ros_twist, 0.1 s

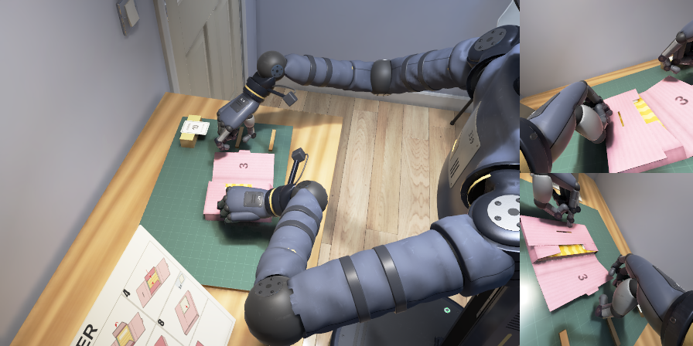R 607 -109 56, 6 9 -99, 58 80 11, 26, tips 16 18 107, 16 75 107, 6 43 75, -10 40 66, -21 39 60. L 550 70 45, 44 -23 -87, -88 -32 -36, 0, tips 21 -44 80, 17 -48 125, 6 -44 75, -10 -40 66, -23 -38 60. Base. Camera 269 675 872, 22 -64 -73, -95 -32 -1

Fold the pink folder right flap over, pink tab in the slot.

right_twist: {linear: {x: -0.006, y: -0.001, z: -0.052}, angular: {x: -0.05, y: 0.03, z: 0.01}}
right_gripper: {position: 0.026}
right_thumb: {thumb_x: 0.000, thumb_y: 0.000, thumb_z: 0.000}
right_index: {index_x: 0.000, index_y: 0.000, index_z: 0.000}
right_middle: {middle_x: 0.000, middle_y: 0.000, middle_z: 0.000}
right_ring: {ring_x: 0.000, ring_y: 0.000, ring_z: 0.000}
right_little: {little_x: 0.000, little_y: 0.000, little_z: 0.000}
left_twist: {linear: {x: -0.002, y: 0.004, z: -0.015}, angular: {x: 0.00, y: 0.00, z: 0.00}}
left_gripper: {position: 0.000}
left_thumb: {thumb_x: 0.000, thumb_y: 0.000, thumb_z: 0.000}
left_index: {index_x: 0.000, index_y: 0.000, index_z: 0.000}
left_middle: {middle_x: 0.000, middle_y: 0.000, middle_z: 0.000}
left_ring: {ring_x: 0.000, ring_y: 0.000, ring_z: 0.000}
left_little: {little_x: 0.000, little_y: 0.000, little_z: 0.000}
cmd_vel: {linear: {x: 0.000, y: 0.000}, angular: {z: 0.00}}
